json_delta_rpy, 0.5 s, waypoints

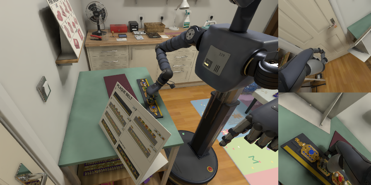R 347 -193 41, 0 -1 -100, 100 0 0, 1, tips 15 36 124, 16 58 125, 7 45 63, -10 43 56, -22 42 51. L 398 384 413, 0 0 -100, -100 0 0, 0, tips 33 -78 94, 28 -110 121, 5 -40 64, -10 -38 59, -22 -37 55. Base. Camera 729 474 718, -31 -72 -62, -93 37 3

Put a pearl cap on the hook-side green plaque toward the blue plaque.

{"right": {"position": {"x": 0.1, "y": 0.1, "z": -5.1}, "grip": 0.00, "thumb": {"thumb_x": 0.9, "thumb_y": 8.7, "thumb_z": -2.9}, "index": {"index_x": 1.3, "index_y": -8.4, "index_z": -2.9}, "middle": {"middle_x": -0.1, "middle_y": -0.5, "middle_z": 0.6}, "ring": {"ring_x": -0.1, "ring_y": 0.3, "ring_z": -0.2}, "little": {"little_x": 0.7, "little_y": -0.8, "little_z": -0.2}}, "left": {"position": {"x": -0.2, "y": -0.2, "z": 0.2}, "thumb": {"thumb_x": 0.4, "thumb_y": 0.4, "thumb_z": 0.0}, "index": {"index_x": 0.0, "index_y": 0.8, "index_z": 0.1}, "middle": {"middle_x": 0.3, "middle_y": 0.0, "middle_z": 0.3}, "ring": {"ring_x": 0.0, "ring_y": -0.1, "ring_z": -0.1}, "little": {"little_x": 0.5, "little_y": -0.1, "little_z": 0.7}}, "base": {"forward": -0.1, "left": -0.1, "turn_left": 0.0}}
